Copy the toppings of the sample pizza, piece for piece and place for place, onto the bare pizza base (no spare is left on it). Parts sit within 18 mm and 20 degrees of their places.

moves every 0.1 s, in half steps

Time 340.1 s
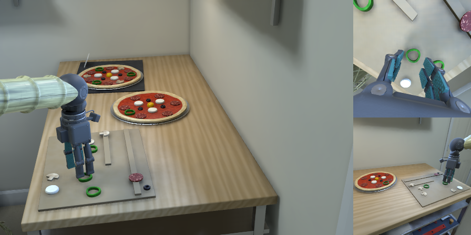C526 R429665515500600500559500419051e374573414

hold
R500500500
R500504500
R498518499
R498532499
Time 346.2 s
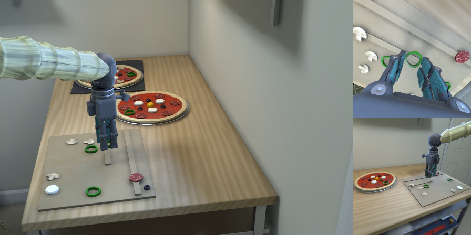C526 R445660547500600499536499407040e397560446

R551494600503522499500
R551496598501522498500e550496595
R551496600501520498500
R551498598501520498500
R551498598501520498500
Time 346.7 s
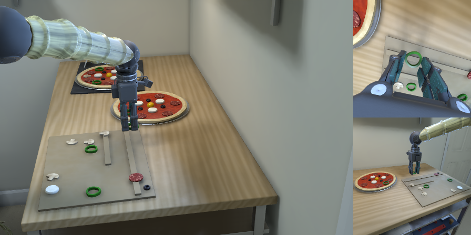C526 R460659574500600499516500401040e411558474

R551500598501520498500
R551502598501520498500
R551502598503522499500
R552502596503522499500
R554504596501520498500
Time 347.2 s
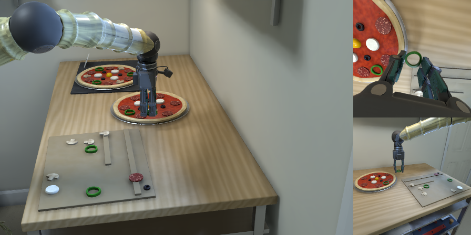C526 R474660601499600500496500400040e419562502

R553508598501520498500
R551510598501520498500
R552512596501520498500
R549514591501522498500
R539518575501522498500
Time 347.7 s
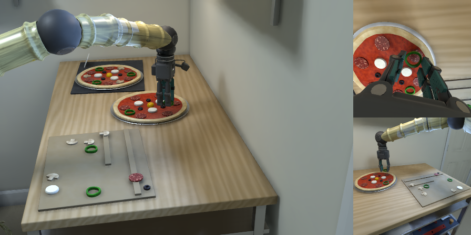C526 R488663628499600500476499403040e422574533

R530520553501518498500
R518512524501512496500
hold
R501498496501500498500
hold
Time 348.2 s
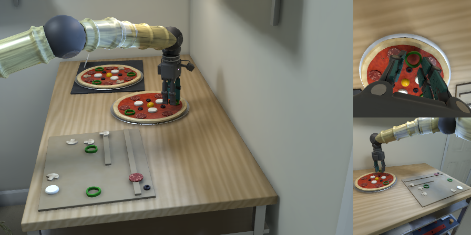C526 R492665635500600500467500405040e422579542

hold
R500512500
R500524500
R500528500
R500520500
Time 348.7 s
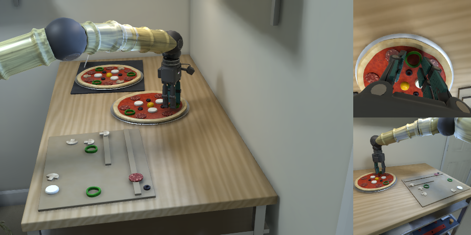C526 R492670635500600500468500405040e423581542

R498510499
hold
hold
hold
R500498500500500500512
hold
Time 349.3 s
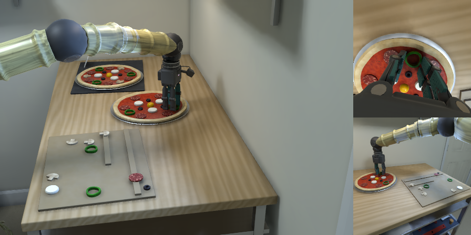C526 R492671635500600500468500405040e423582542

hold
hold
R500490500
R500476500
R490464491500492500500
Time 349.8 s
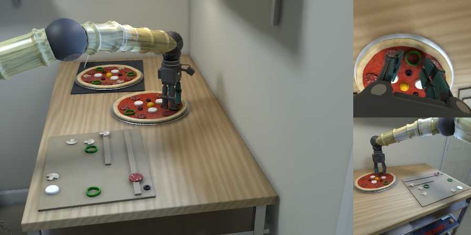C526 R492668635500600500468500405052e422580542

R473464471500478500500
R460468448500470500500
R447474429500468500500
R438482422500466500500
R435486419499466502500
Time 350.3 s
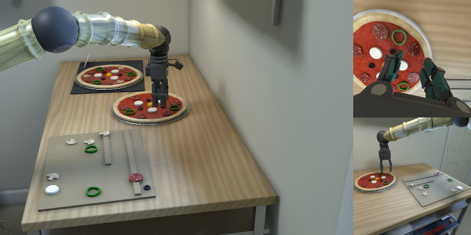C526 R480661621501600500494500400052e421568521

R435490419499466502500
R435494419499466502500
R436496417499466502500
R436496417499466502500
R435498419497466501500
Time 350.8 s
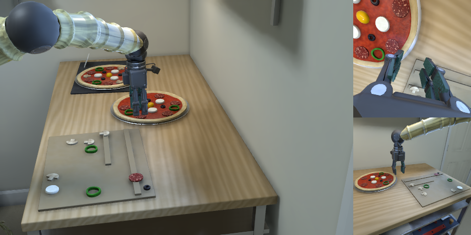C526 R462659598501600501527501404052e417561494

R435500419497466501500
R433504418499466504500
R436504417499466504500
R436506417499466502500
R435510419497466501500
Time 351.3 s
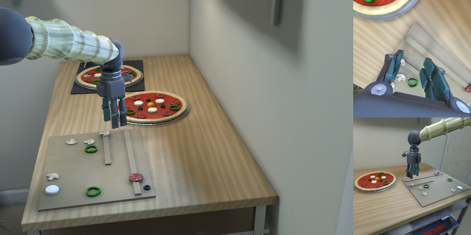C526 R444659576501600501556500417052e409559468

R435512419497466501500
R437516420499466502500
R445520428499466502500
R458522447497466501500
R474518469497474501500
